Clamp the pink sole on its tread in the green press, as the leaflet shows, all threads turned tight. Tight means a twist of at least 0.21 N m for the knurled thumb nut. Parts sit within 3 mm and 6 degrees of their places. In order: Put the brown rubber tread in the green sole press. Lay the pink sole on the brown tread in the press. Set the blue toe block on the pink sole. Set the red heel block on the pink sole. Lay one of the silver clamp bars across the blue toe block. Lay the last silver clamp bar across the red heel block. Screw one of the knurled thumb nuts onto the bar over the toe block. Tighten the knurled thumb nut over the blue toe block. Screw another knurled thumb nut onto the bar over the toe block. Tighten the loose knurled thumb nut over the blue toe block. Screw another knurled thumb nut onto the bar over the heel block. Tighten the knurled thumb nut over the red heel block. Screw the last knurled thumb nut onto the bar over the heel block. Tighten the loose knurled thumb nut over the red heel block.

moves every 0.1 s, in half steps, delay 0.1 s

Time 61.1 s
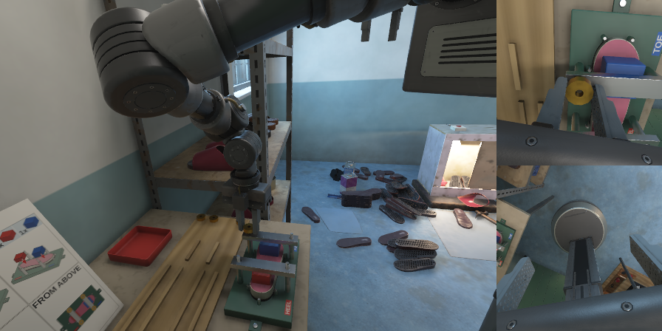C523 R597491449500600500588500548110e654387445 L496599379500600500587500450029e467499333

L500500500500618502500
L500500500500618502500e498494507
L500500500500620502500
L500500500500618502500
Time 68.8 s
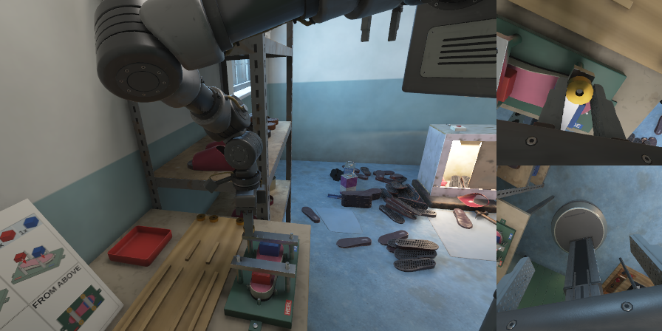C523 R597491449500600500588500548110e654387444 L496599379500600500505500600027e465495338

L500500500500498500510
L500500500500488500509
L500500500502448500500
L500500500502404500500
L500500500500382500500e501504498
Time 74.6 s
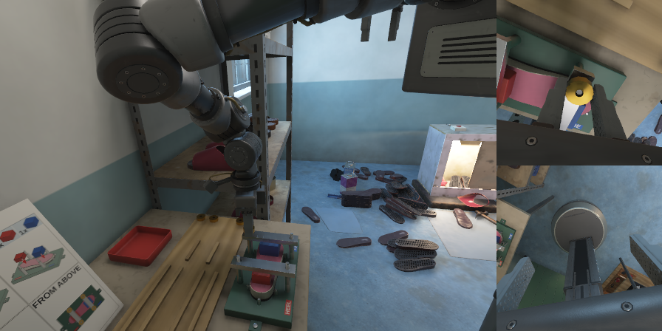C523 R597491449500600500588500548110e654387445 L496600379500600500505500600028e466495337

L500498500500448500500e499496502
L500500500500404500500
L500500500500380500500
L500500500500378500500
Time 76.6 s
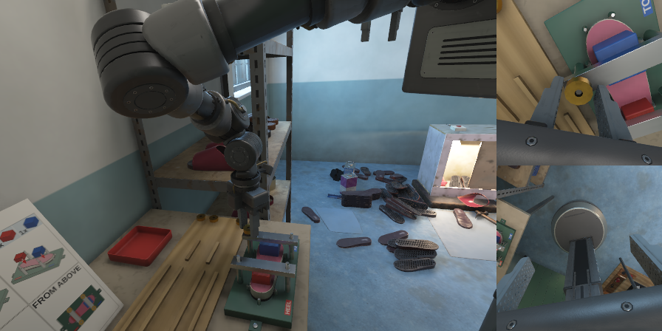C523 R597491449500600500588500548110e655387444 L496600378500600500568500427036e467500333

L500500500500378500500e500500498
L502500500500386500483
L502498500500424500500
L500500500500476500500
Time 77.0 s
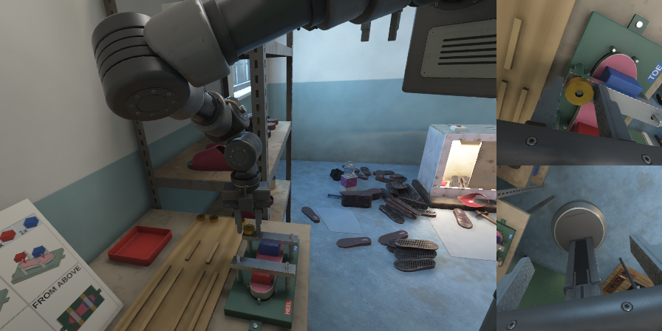C523 R597491449500600500588500548110e655387444 L496600379500600500600500504036e467501333

L502500500500542500500
L502500500500594500500
L502500500500620500500
L502500500500624500500e498492507
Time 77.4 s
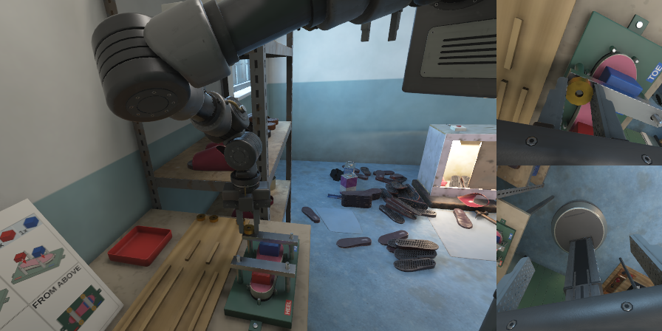C523 R597491449500600500588500548110e654387445 L496600379500600500599500484027e467501333

L502500500500624500500
L502500500500624502500
L502500500500624502500
L502500500500624502500
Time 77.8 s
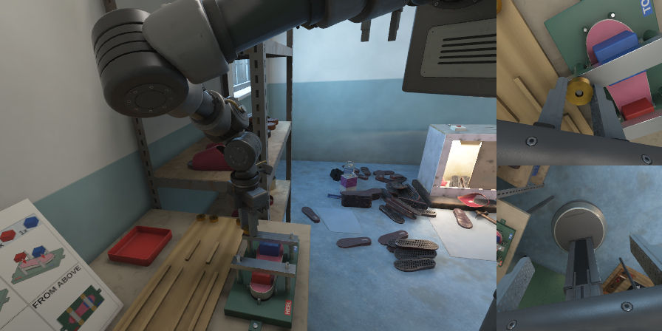C523 R597491449500600500588500548110e654387445 L496600379500600500549500413027e467499334

L502500500500624502500e498494507
L502500500500624502500
L502500500500624502500
L502500500500624500500
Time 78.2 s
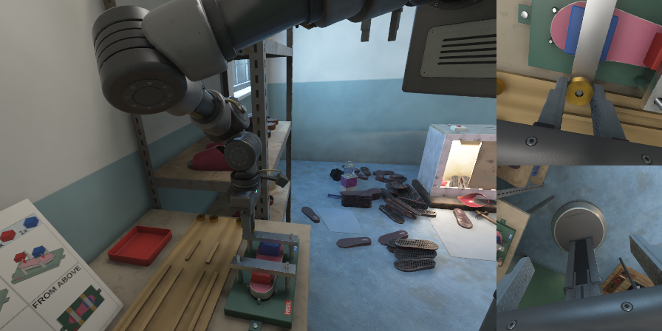C523 R597491449500600500588500548110e654387445 L496600379500600500463500407027e467498335

L502500500500624500500e498492507
L502500500500624500500
L502500500500624500500
L502500500500624502500
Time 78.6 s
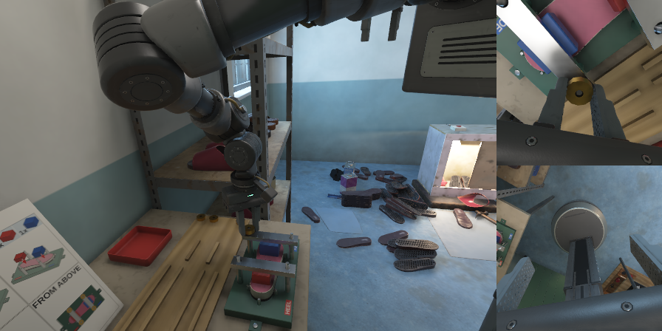C523 R597491449500600500588500548110e654387445 L496600379500600500404500471027e466497336

L502500500500624502500
L502500500500624502500e496490507
L502500500500624502500
L502500500500624502500
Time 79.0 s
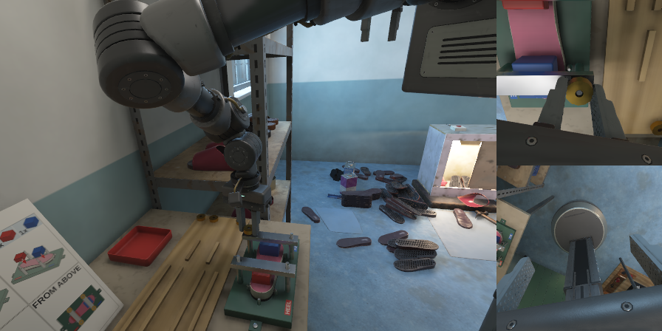C523 R596491449500600500588500548110e654387445 L496600379500600500417500556027e466496337

L502500500500624502500
L500500500500616502500
L500500500500574500500
L500500500500528500500
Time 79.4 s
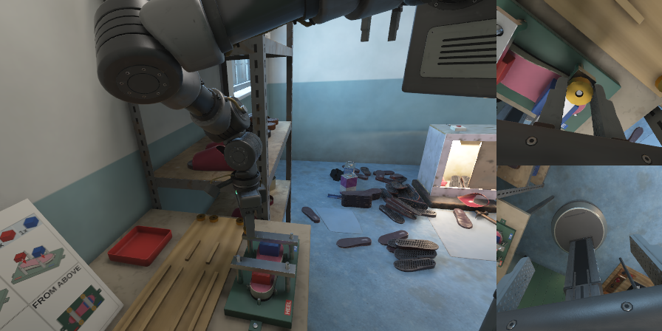C523 R597491449500600500588500548110e654387444 L496600379500600500491500600027e466495338

hold
hold
L500500500500498500510
L500500500500490500509
L500500500500450500500
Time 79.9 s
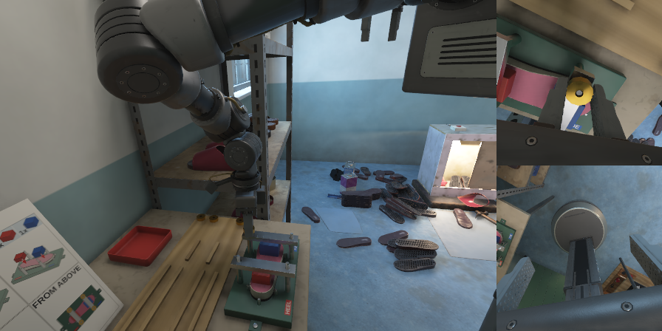C523 R597491449500600500588500548110e655387444 L496600379500600500503500600027e465495338

L500500500500408500500e500500498
L502500500500388500500
L502498500500384500500
L500500500500384500500
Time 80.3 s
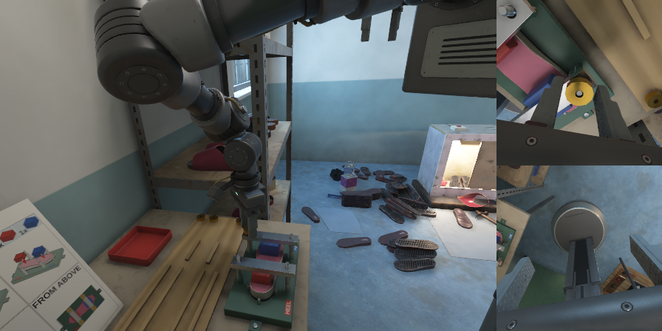C523 R597491449500600500588500548110e654387445 L496600379500600500450500587036e466495337

L500500500500382500500
L500500500500384500500
L500500500500384500500e500500498
L500500500500384500500
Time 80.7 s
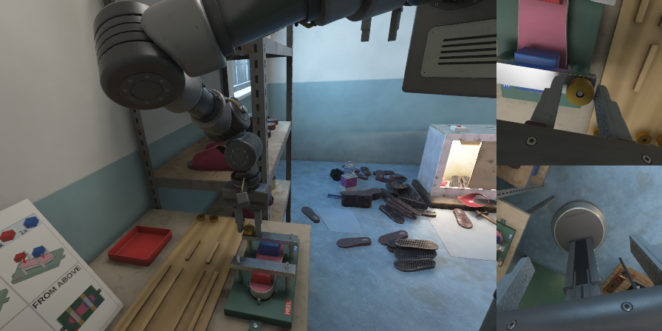C523 R597491449500600500588500548110e654387445 L496600379500600500402500520036e466497336

L500498500500382500500
L500500500500382500500
L500500500500384500500
L502500500500384500500
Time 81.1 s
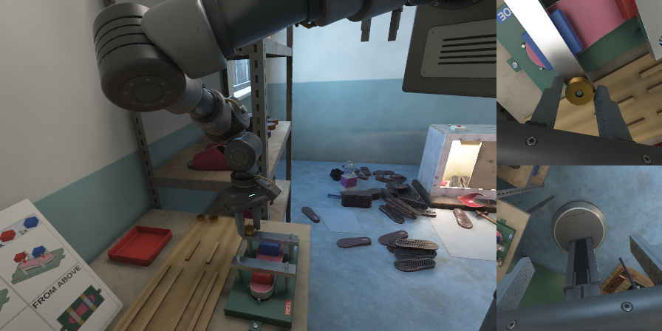C523 R597491449500600500588500548110e654387445 L496600379500600500420500440036e466498335

L500500500500382500500e500500498
L500500500500384500500
L500500500500384500500
L500500500500384500500
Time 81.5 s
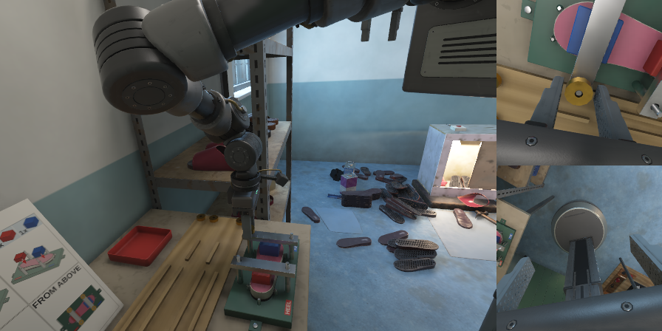C523 R597491449500600500588500548110e654387445 L496600379500600500493500400036e467499335

L500500498500382500500
L500498500500384500500
L500498500500384500500e500500498
L500500500502384500500
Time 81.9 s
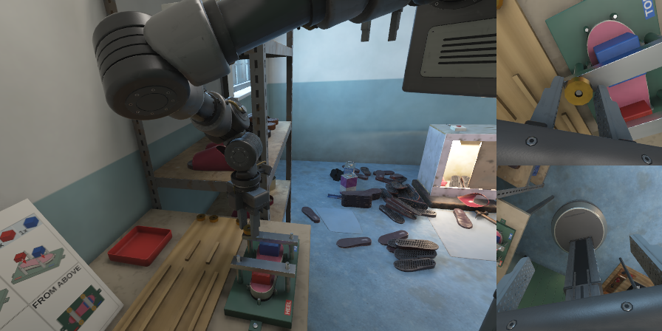C523 R597491449500600500588500548110e654387445 L496600379500600500570500429036e467500333

L500500502502382500500
L502500500500384498500
L502500500500390498483
L500500500500428500500
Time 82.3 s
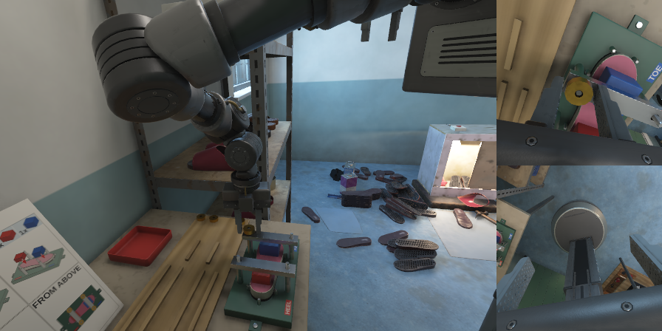C523 R597491449500600500588500548110e654387445 L496600379500600500600500505036e468501332

L500500500500478500500
L500500500500540500500e497494505
L500500500500590500500
L500500500500614500500
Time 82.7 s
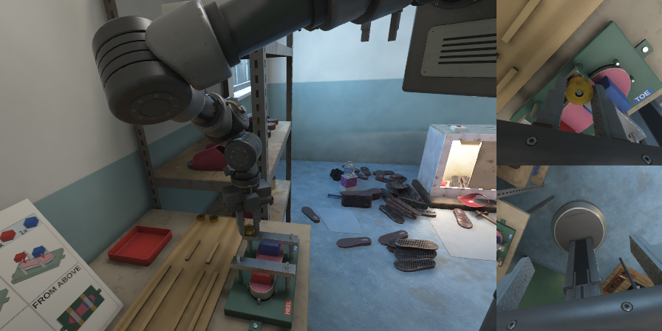C523 R597491449500600500588500548110e654387445 L496600379500600500597500524029e468501332

L502500500500616500500
L502500500500618500500
L502500500500618502500e496490509
L502500500500618502500
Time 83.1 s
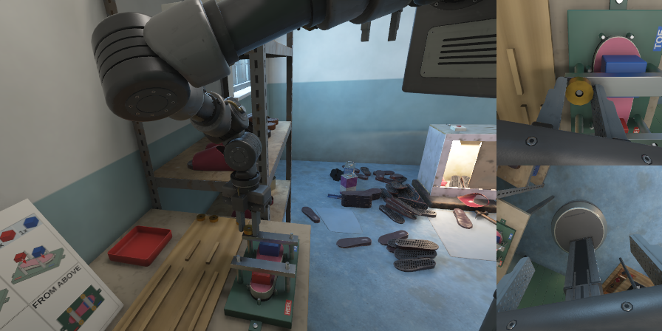C523 R596491449500600500588500548110e654387445 L496600379500600500583500444029e467500333

L502500500500618502500
L502500500500618502500
L502500500500618500500
L502500500500618500500
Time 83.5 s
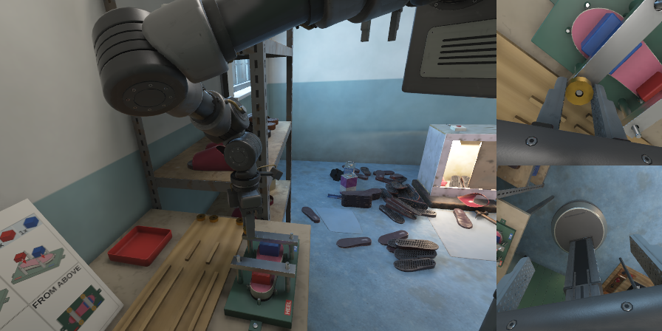C523 R597491449500600500588500548110e654387444 L496600379500600500512500401029e467499334

L502500500500618500500
L502500500500618500500e497492505
L502500500500618500500
L502500500500618502500
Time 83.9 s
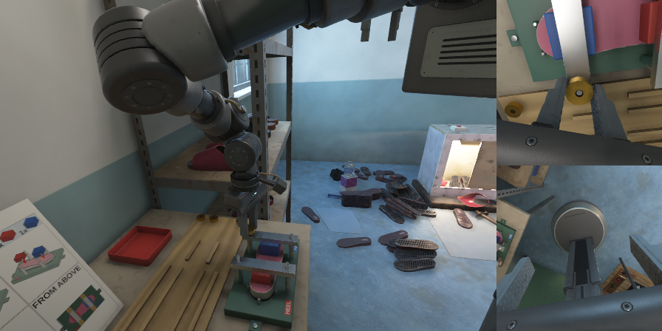C523 R597491449500600500588500548110e655387445 L496600379500600500433500426029e466498335

L502500500500618502500
L502500500500618500500
L501500498500618500500e496488507
L501500498500618500500
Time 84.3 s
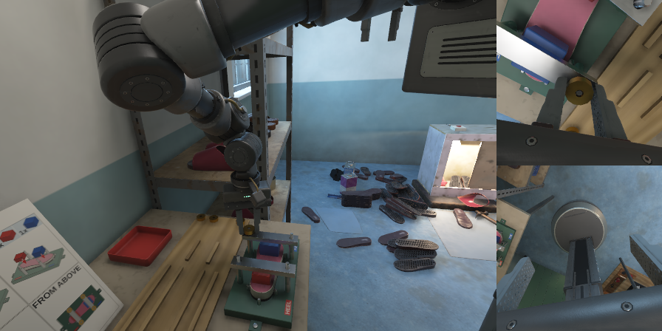C523 R597491449500600500588500548110e654387445 L496600379500600501400500502029e466497336

L501500498500618502500
L501500498500616502500
L500500500500612502500
L502500500498572500500
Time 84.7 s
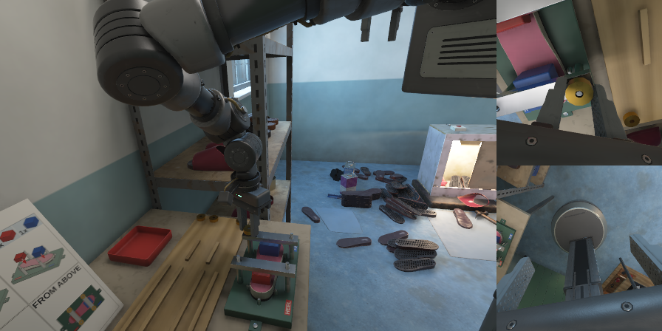C523 R597491449500600500588500548110e655387444 L496600379500600501436499577028e466496337

hold
L502500500500506500500
hold
hold
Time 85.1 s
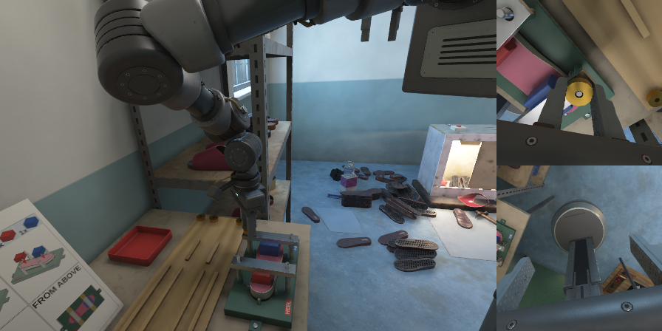C523 R597491449500600500588500548110e655387444 L496600379500600500462500593027e466496337

L502500500500502500513
hold
hold
hold
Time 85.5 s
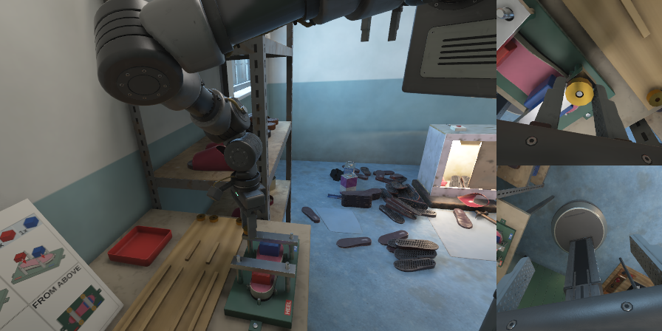C523 R597491449500600500588500548110e655387444 L496600379500600500463500593038e466496337

L500494502
L500478500
L499460502500494500500
L497460511500466500500
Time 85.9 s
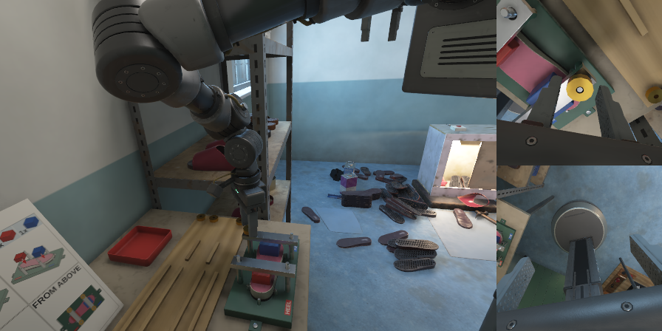C523 R597491449500600500588500548110e655387444 L496597379500600500463500593040e465495337

L496470524500432500500
L494492532500406500500e499498527
L491508539500394500500
L491516539500388498500
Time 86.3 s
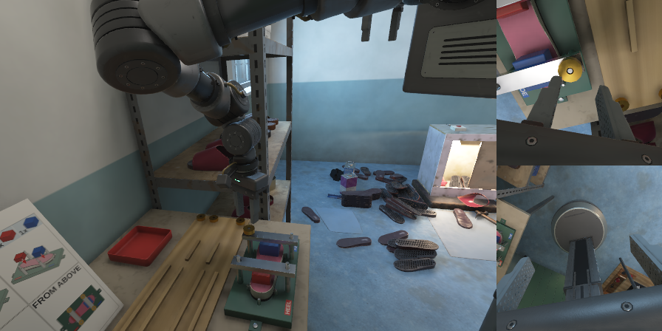C523 R597491448500600500588500548110e655387444 L495593384500600500421499562040e465492339

L491516539500386498500
L493516539500386500500
L493514539500386500500
L493514539500384500500
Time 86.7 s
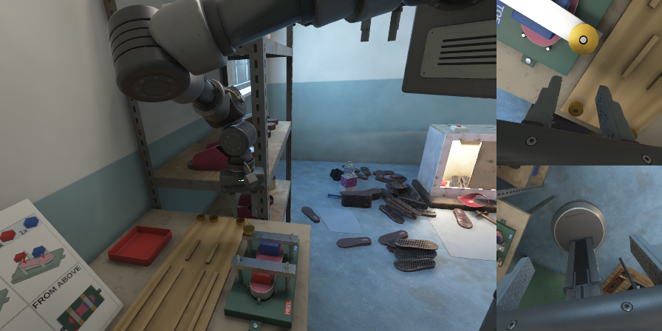C523 R597491449500600500588500548110e655387444 L493596392500600500401500484040e466496346

L491516539500386500500e510518531
L491516539500388500500e510516531
L491516539500388500500e511520528
L491516539500386500500e511520526
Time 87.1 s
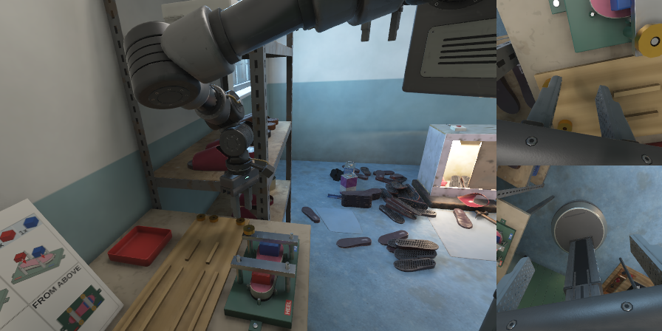C523 R597491449500600500588500548110e654387445 L491600401501600500445500416040e468500352

L491514539500386502500
L493514539500386500500
L493516537500388500500
L493514537500394500500
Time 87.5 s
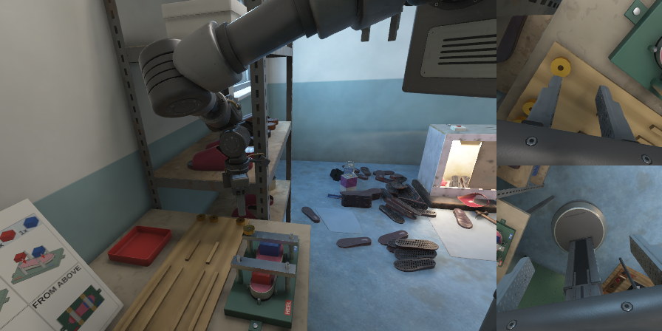C523 R597491449500600500588500548110e654387444 L490603409500600500525500403040e471505357

L493512531500408500500
L496506517500446500500
L500502506500480500500
hold
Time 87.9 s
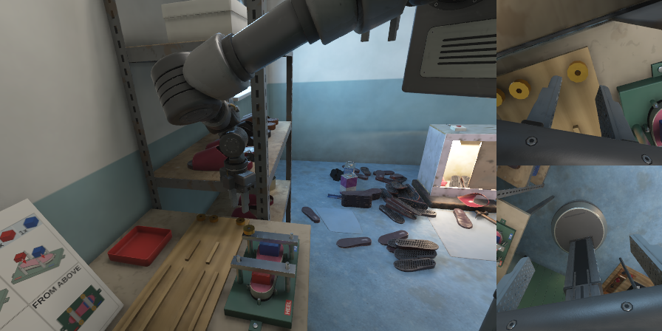C523 R597491449500600500588500548110e654387444 L489605414500600500571500430040e474510361

hold
L500516500
L498536500
L499550502
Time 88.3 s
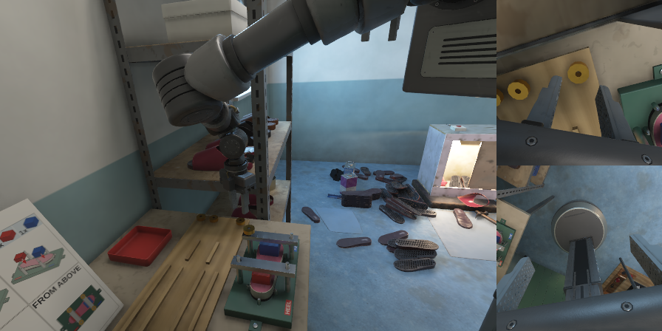C523 R597491449500600500588500548110e654387445 L489607414500600500571500430040e474510362

L500554502
L500546500
L500532500500502502479
L500516500
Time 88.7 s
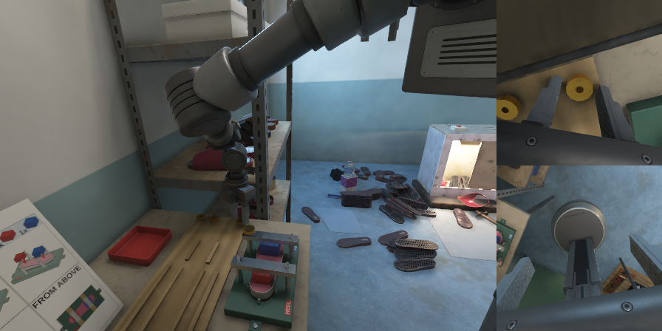C523 R597491449500600500588500548110e654387445 L488617415500600500571500430040e477516363

hold
hold
hold
hold
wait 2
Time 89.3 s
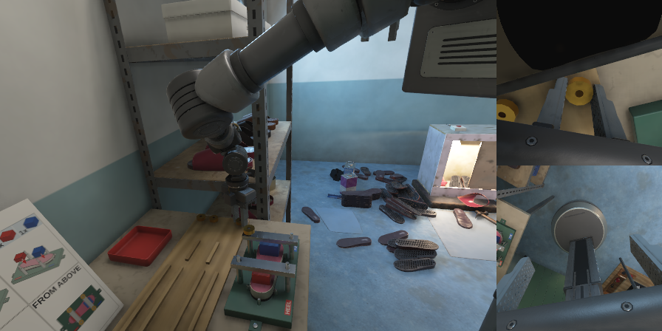C523 R597491449500600500588500548110e654387445 L488619414500600500571500429028e478517364

L500476500
L502448500500498500500
L503414495500496500500e472452486
L511394487500490498500e468444479
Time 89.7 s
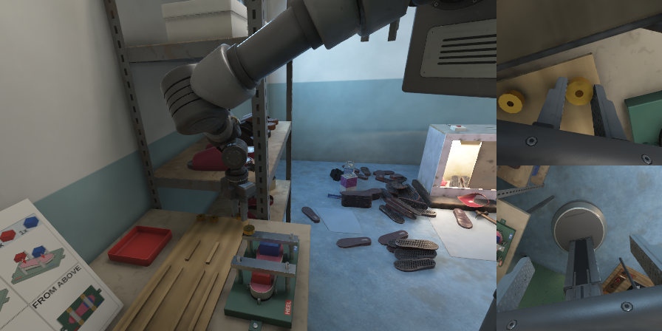C523 R597491449500600500588500548110e654387445 L488612414499600500571501430028e476514362

L530396462500468498500e466440469
L552416436500444500500e467438465
L569448413500424500500e475450465
L580478400499414496500e486476460
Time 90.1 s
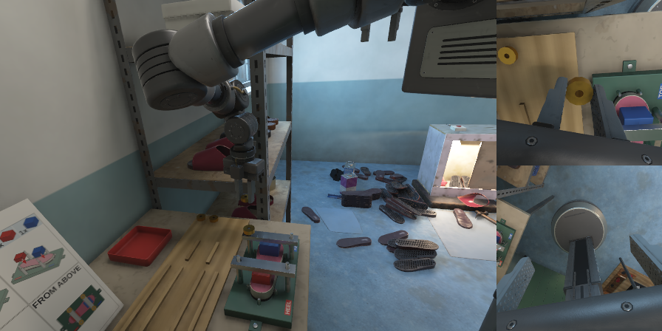C523 R597491449500600500588500548110e654387445 L496592405499600502588502453028e469502356

L585496394499408496500e496504460
L585502394500406498500e501512471
L582502397498410499500e500512485
L576504407500416498500e503514497
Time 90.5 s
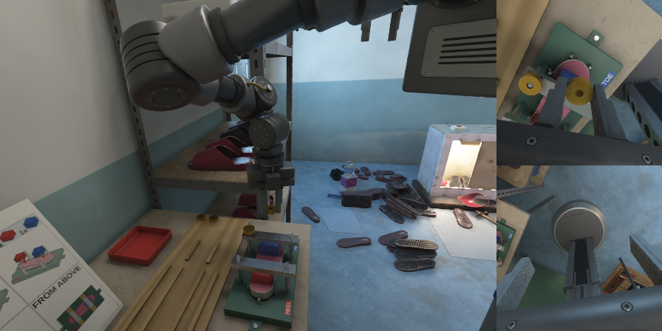C523 R597491448500600500588500548110e654387445 L513591383499600501599501517028e468500349

L552518437500442498500e505514503
L529530466500470498500
L509524487498488499500
hold
